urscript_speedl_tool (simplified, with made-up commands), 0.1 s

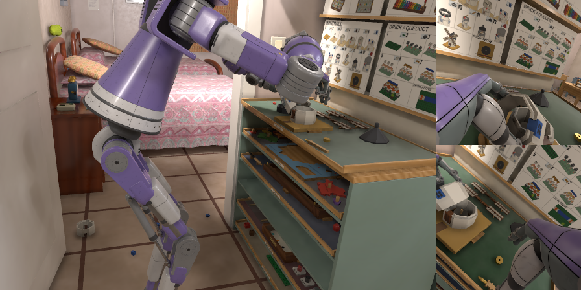R 347 271 1225, 0 100 0, 89 0 45, 96, tips 15 -10 124, 23 105 125, 7 105 126, -10 40 66. L 351 331 1500, 36 57 -74, -93 21 -29, 93, tips 15 8 124, 24 -101 126, 7 -100 125, -10 -42 56. Base. Camera 1235, 2 35 94, 100 -5 0

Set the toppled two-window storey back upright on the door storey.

right: speedl(in_tool([0.000, 0.000, 0.000, 0.00, 0.00, 0.00]), a=5)
right: rq_move(0)
right: set_thumb([0.000, 0.000, 0.000])
right: set_index([0.000, 0.000, 0.000])
right: set_middle([0.000, 0.000, 0.000])
right: set_ring([0.000, 0.000, 0.000])
left: speedl(in_tool([0.018, -0.005, -0.051, 0.00, 0.00, 0.00]), a=5)
left: rq_move(47)
left: set_thumb([0.000, 0.000, 0.000])
left: set_index([0.000, 0.000, 0.000])
left: set_middle([0.000, 0.000, 0.000])
left: set_ring([0.000, 0.000, 0.000])
set_base([0.000, 0.000, 0.00])
